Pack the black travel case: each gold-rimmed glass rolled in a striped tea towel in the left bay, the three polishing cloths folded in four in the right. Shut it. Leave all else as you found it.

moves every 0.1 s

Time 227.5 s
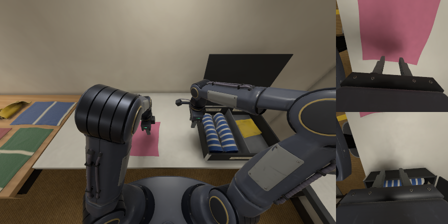C549 R533631343500600500500500600040e571541282 L471653345500600500498500600040e474543286 E500549

hold
hold
L500499500
L501499500
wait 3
L499500499
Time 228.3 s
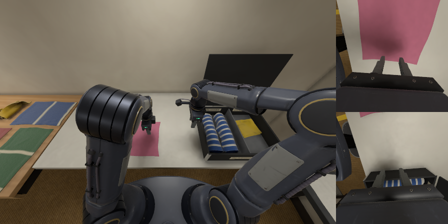C549 R533631343500600500500500600040e571541282 L471652345500600500498500600040e474543285 E500549

L498501498
L497503497499500499500
L496505495497500499500e492501508
L495507493495500499500e487501511
L493508492494500499500e483501513
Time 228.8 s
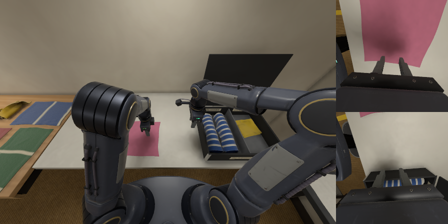C549 R533631343500600500500500600040e571541282 L470655343501600495498505600040e471543288 E500549

L491509491494501499500e479502515
L491510491494501498500e475502515
L490509491494501497500e471503515
L489508491494501497500e469503514
R500499499 L488506492494502497500e465504513
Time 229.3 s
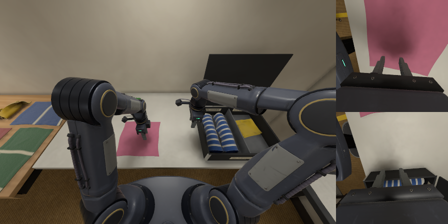C549 R533631343500600500500500600040e571541282 L464660339505598483501517599040e457544296 E500549

L487504493495502497500e463504510
L486502495497501497500e461504507
L484500497499501497500e461505503
L482497500500501498500e460505500
L481495502501501498500e461505496
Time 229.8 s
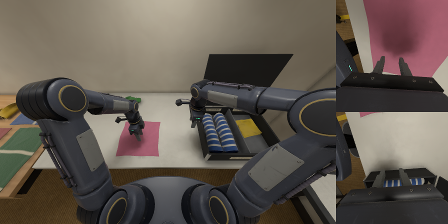C549 R534631343500600500500500600040e571541282 L456661338509597479504521598040e436546298 E500549

L480493504503501499500e464505493
L478492505504500500500e466504490
L477490506505499501500e469503488
L476490507505499502500e472503487
L476489507506499502500e476503486
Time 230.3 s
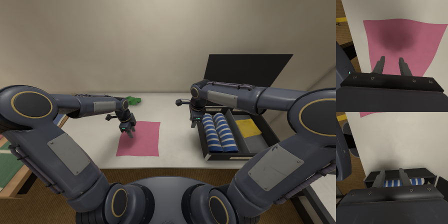C549 R534631343500600500500500600040e572541282 L445657341508599486504514599040e419548293 E500549

L477488506506499503500e480502485
L479489505506499504500e484501486
L480489505505499504500e486501487
L482490504505499503500e489501489
L484491504504499503500e492501490
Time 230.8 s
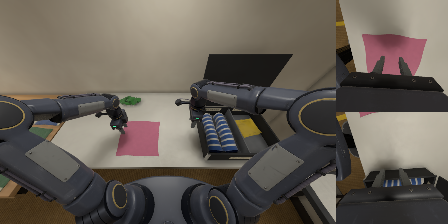C549 R534631343500600500500500600040e572541282 L433651345502600497501503600040e411548285 E500549

L488493502503499502500e494501493
L492495501502499502500e496500495
L495496500e498500497
hold
hold
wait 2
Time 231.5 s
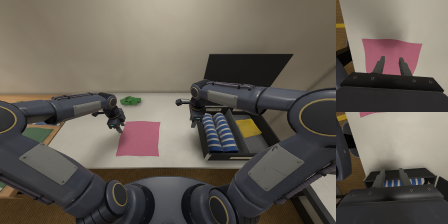C549 R534631343500600500500500600040e572541282 L430649345500600499500501600040e409548282 E500549

hold
L501500499
hold
L501499499
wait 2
R494504499 L500501499
R486508499 L500504499
R475515500 L499508499
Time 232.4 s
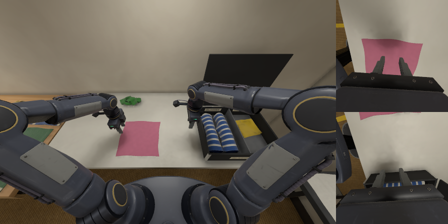C549 R529633343500600500500500600040e570541284 L430650345500600499500501600040e409549283 E500549

R466520501 L498511499
R460525500 L498513499
R458526500 L498515499501501500500
R458526500 L498516499
R457526500 L498516499
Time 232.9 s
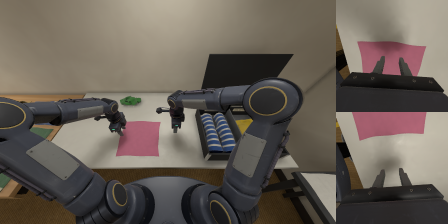C549 R508647344500600500500500600040e558546298 L429658345500600500501500600040e407551286 E500549

R456527500500501501500 L498517499
R457526500 L498516499
R457526500 L498515499
R458526500501500500500 L499514499
R461525500 L500514499
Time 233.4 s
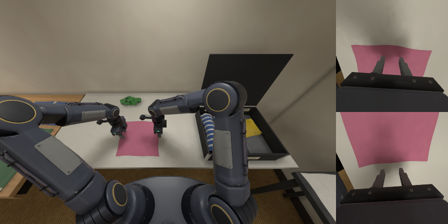C549 R485662344501600500501500600040e539555310 L428667345500600500501500600040e406554291 E500549

R468523500 L500512499
R479520500 L501510499500501500500
R490516500 L501509499e496507507
R497513500 L501508499e496507506
R500511499 L501507499
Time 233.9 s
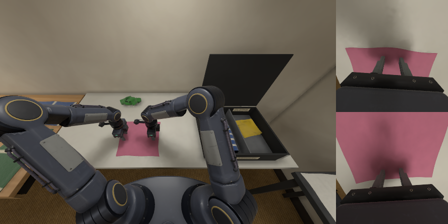C549 R476671345500600500501500600040e529562314 L428672345500600500502500600040e405558294 E500549

R501508499 L500504499
R501505499 L501502499
hold
hold
R501501499500500500493 L501501499500500500493
hold
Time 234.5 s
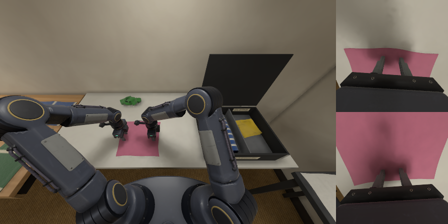C549 R476673345500600500501500600040e528563315 L427673345500600500502500600040e405558295 E500549

L501501499500500500493
hold
hold
hold
R501501499500500500496 L501501499500500500496
hold
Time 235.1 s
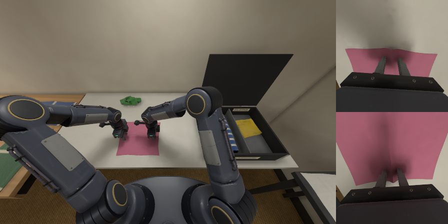C549 R476673345501600500501500600029e528563315 L427673345500600500502500600033e405558296 E500549

L501501499500500500496
hold
hold
hold
R501501499500500501494 L501501499500500500494
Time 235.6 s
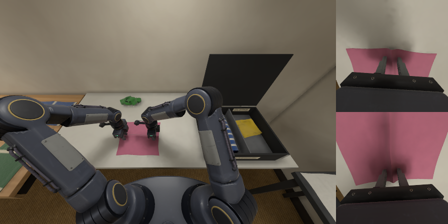C549 R476673345500600500501500600029e528563315 L428673345500600500502500600024e405558296 E500549

hold
hold
hold
hold
hold
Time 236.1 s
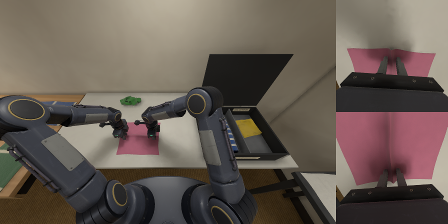C549 R476673345500600500501500600023e528563315 L428673345500600500502500600024e405558296 E500549

R501501499500500500496 L500501499500500500495
hold
hold
hold
hold
hold
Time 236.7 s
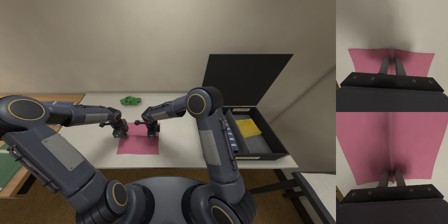C549 R476673345500600500501500600019e528563315 L427673345500600500502500600019e405558296 E500549

R501501499500500500494 L501501499500500500495
hold
hold
hold
R501501499500500500496 L501501499500500500496
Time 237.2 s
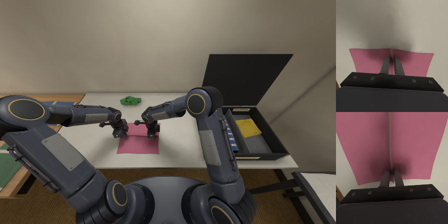C549 R476673345500600500501500600014e528563315 L427673345500600500502500600014e405558296 E500549

hold
R501501498500500500497 L501501499500500500497
hold
R501501498500500500505 L501501498500500500504
R501501499500500500495 L501501499500500500495
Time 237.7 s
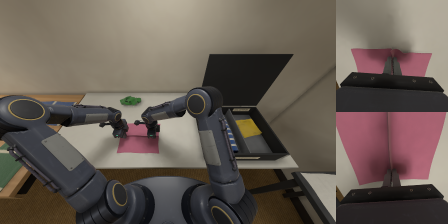C549 R476673345500600500501500600003e528563315 L427673345500600500502500600004e405558296 E500549

hold
hold
hold
hold
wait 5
R501495499 L500495498
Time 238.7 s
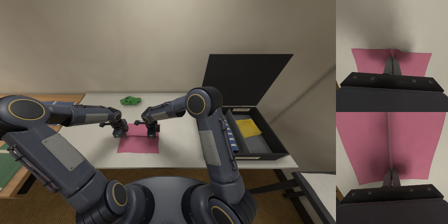C549 R476673345500600500501500600002e528563315 L428673345500600500502500600002e405558296 E500549

R501488499 L501488498500499500500
R501479499 L501480498
R502474499500499500500 L502474498
R504472497 L504471496500499500500
R508472494 L508471493
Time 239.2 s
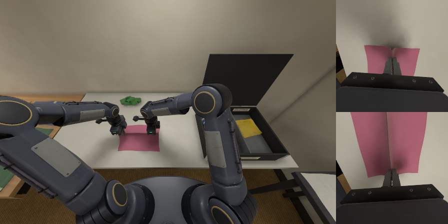C549 R477663344500600500500500600002e532558312 L428663345500600500500500600002e407553289 E500549

R515471489 L515471489
R520471485 L520471485
R523471483 L523470483
R523472484 L523472483
R522476484 L522477484
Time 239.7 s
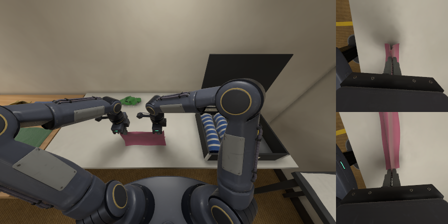C549 R488646337500600500500500600002e543548302 L439647337500600500500500600002e412545278 E500549

R521481484 L522481485
R521487484 L520487485
R520491485 L520491485
R520494485 L520493485
R520494486 L519494486
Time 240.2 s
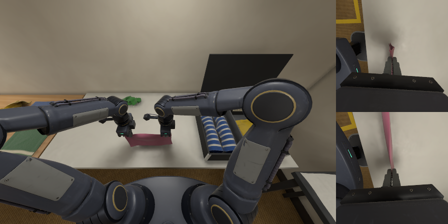C549 R498641329500600500500500600002e553542293 L449641329500600500500500600002e416541271 E500549

R518495488499500500500 L518496489
R515498493 L515498493499500500500e498502505
R509504502497500500500 L509503502497500500500
R503508510496500500500 L503508510496500499500
R501510514496500500500 L501511514496500499500
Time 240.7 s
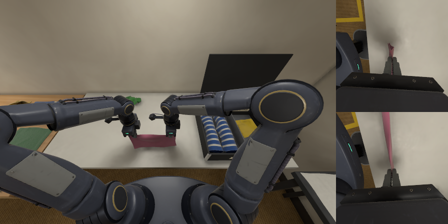C549 R503642329500600496500504600002e557542292 L454642329500600496500504600002e415543276 E500549

R500511515496500500500 L500511514496500500500
R501512516495500500500 L500511515495500501500
R500513516495500500500 L500513517495500500500
R500514517494500500500 L500515518494500500500
R500515518493500500500 L500515518493500500500
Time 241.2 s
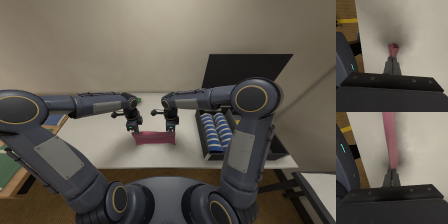C549 R503649338500599487500513599002e554549303 L454649338500599487500513599002e414550292 E500549

R501516518493500500500 L500515518493500500500
R501516519493500500500 L501515518493500500500
R501515518493500500500 L501515518494500500500
R500515518493500500500 L500515518493500500500
R500515518493500500500 L500515518493500501500
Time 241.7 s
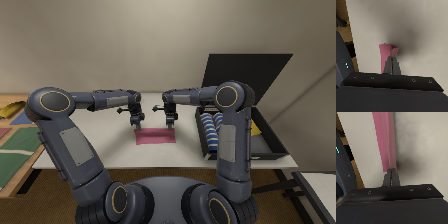C549 R503658349500596472500528596002e550560316 L454658349500596472500528596002e415561308 E500549

R500515518493500500500 L500515518493500501500
R501515518493500500500 L501515518493500500500e505529527
R501514518493500500500 L500514517492500500500
R500513516493500500500 L500512516492500500500
R501511515493500500500 L501510515493500500500
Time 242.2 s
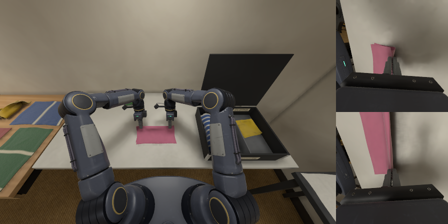C549 R503665358500592460500540592002e546574326 L454665358500592460500540592002e419575321 E500549

R501510514493500500500 L500510515494500500500
R500509513493500500500 L500509514494500500500
R500507511495500500500 L501507511495500500500
R501505508497500500500 L501505507496500500500
R501502503498500500500
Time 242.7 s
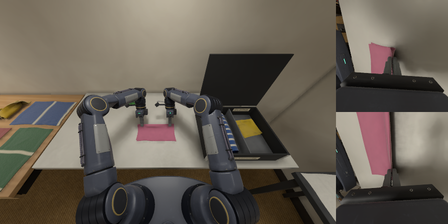C549 R503669365500587451500549587002e542587332 L454670364500587450500550587002e424586328 E500549

hold
hold
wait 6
R501499499500500500510 L500499500500500500510
R501500499500500500504 L500499500500500500505
R501500499500500500508 L501499500500500500509
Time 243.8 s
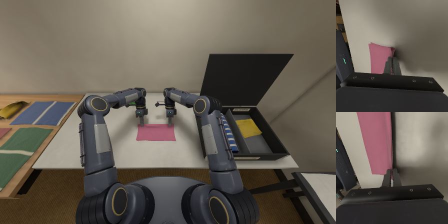C549 R503670365500587450500550587012e541588332 L454670365500587450500550587002e425586329 E500549

R501499500 L501499500
R501499501500500500504 L500499501500500500517
R500499501 L500499502
R500499502501500500515 L501499504502500500520
R500499503502500500500 L501499506504500500500
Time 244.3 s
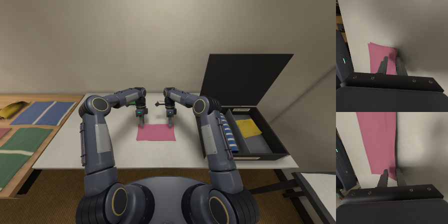C549 R503670366500587450500550587022e541589332 L454670366501587450500550587024e425587329 E500549

R501498505504500500503 L500498508506500501500
R501498508506500500500 L500498511509500501500
R500498511508500500500 L501495512511500500500
R500498512509500500500 L500491512513500500500
R500494510511500501500 L500486509514501500505
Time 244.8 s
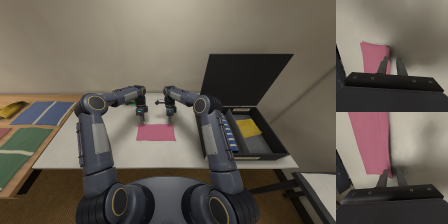C549 R503669371500592460500540592025e541586331 L454668372500594466500534594025e424581326 E500549

R501489508513500501500 L499479505516501500500e488475482
R500483505513500500505 L495477504515503500507
R500480502514501500500 L489480506512507500500
R502480499512504500508 L483485508509511501500
R504483495509508499500 L478488509507514502500
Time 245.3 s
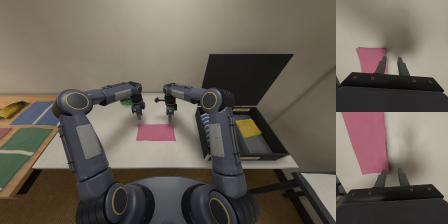C549 R503662374500598481501519598033e545572324 L451659376498599488507512599032e419570317 E500549

R504488493505511499503 L476490510506516502504
R505490491503513499500 L475491511506516502500
R506491489502515499503 L475490512507517502500
R506492489502515499500 L476490511506516502500
R505492489502515499503 L476489511506516503504
